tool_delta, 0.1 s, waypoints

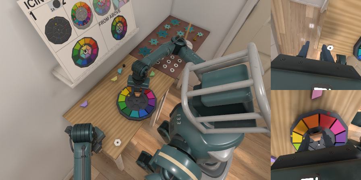R 30 773 484, -1 100 0, 98 1 -18, 44. L -159 722 165, 0 100 1, 62 0 79, 43. Base. Camera 819, 2 84 54, 100 -2 0

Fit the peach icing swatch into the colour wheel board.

R501500506500501500498 L500500500500499500500 B501500500
